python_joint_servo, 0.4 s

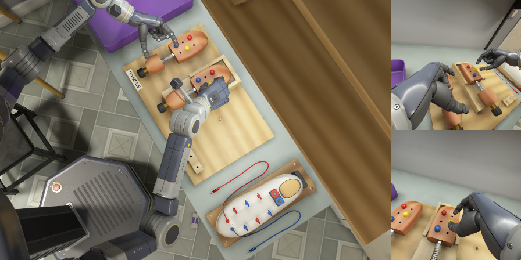R joints 0 49 -45 64 11 -52 61, 669 61 124, 21 44 -87, 98 -14 17, 10, tips 17 29 124, 16 65 125, 7 44 68, -10 41 59, -22 40 54. L joints 49 51 -50 54 97 -72 -11, 598 240 136, -14 -80 -58, -98 18 -1, 59, tips 15 4 125, 15 -97 125, 6 -44 74, -10 -40 66, -21 -39 60. Torso joints 573. Base. Camera 421 -196 1329, 10 13 -99, 83 -56 1
right.servo_j([0.003, 0.855, -0.788, 1.125, 0.200, -0.907, 1.072])
right.gripper.move(0.010)
right.move_thumb(0.017, 0.029, 0.124)
right.move_index(0.016, 0.065, 0.125)
right.move_middle(0.007, 0.044, 0.068)
right.move_ring(-0.010, 0.041, 0.059)
right.move_little(-0.022, 0.040, 0.054)
left.servo_j([0.850, 0.898, -0.868, 0.941, 1.692, -1.249, -0.188])
left.gripper.move(0.059)
left.move_thumb(0.015, 0.004, 0.125)
left.move_index(0.015, -0.097, 0.125)
left.move_middle(0.006, -0.044, 0.074)
left.move_ring(-0.010, -0.040, 0.066)
left.move_little(-0.021, -0.039, 0.060)
torso.move(0.573)
base.move(0.000, 0.000, 0.000)

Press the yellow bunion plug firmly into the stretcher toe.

right.servo_j([-0.052, 0.937, -0.936, 1.107, 0.005, -1.023, 1.010])
right.gripper.move(0.011)
right.move_thumb(0.016, 0.028, 0.124)
right.move_index(0.015, 0.066, 0.125)
right.move_middle(0.007, 0.044, 0.070)
right.move_ring(-0.010, 0.040, 0.065)
right.move_little(-0.022, 0.040, 0.057)
left.servo_j([0.849, 0.897, -0.868, 0.941, 1.692, -1.248, -0.189])
left.move_thumb(0.015, 0.003, 0.124)
